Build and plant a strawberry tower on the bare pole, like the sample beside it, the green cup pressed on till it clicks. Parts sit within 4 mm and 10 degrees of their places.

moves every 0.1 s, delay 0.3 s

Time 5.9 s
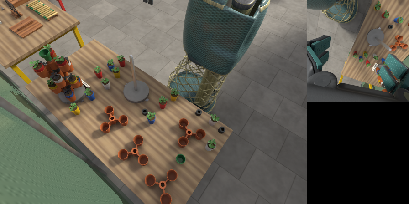C559 R504627472501600500447500415112e533579589

B443500500
B451500499
B460500499
B471500500
B484500500
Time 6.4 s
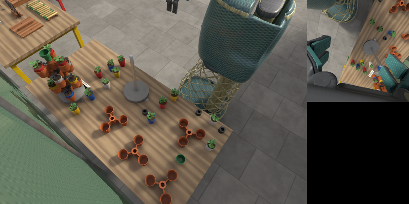C559 R532627455500600500447500415112e561579572

B495500502
B500500509
B501500518
B501500527
B501500536
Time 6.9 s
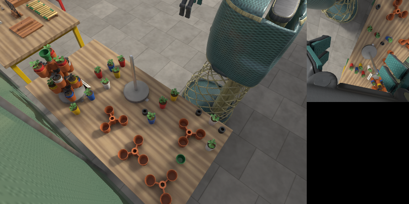C559 R544627448500600501447500415112e572579564

R500500499 B500500544
B500500551
B501500559
R501500499 B500500565
B500500569
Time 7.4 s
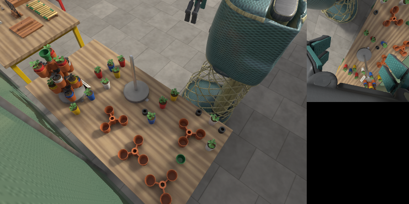C559 R548627438500600500455500411112e564579556

B500500573
B500500577
B500500579
R500500499 B500500580
B500500580
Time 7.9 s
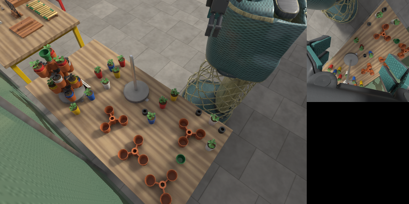C559 R566627414500600500481500402112e551579534

B500500578
B500500575
B500500572
B500500567
B500500562
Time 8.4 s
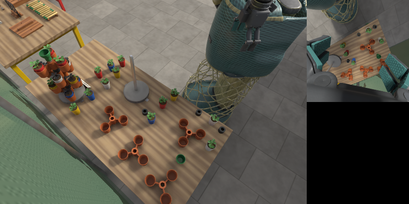C559 R593627394500600501512501401112e543579503

R500500501 B500500556
B500500548
B500500540
B500500532
B500500523
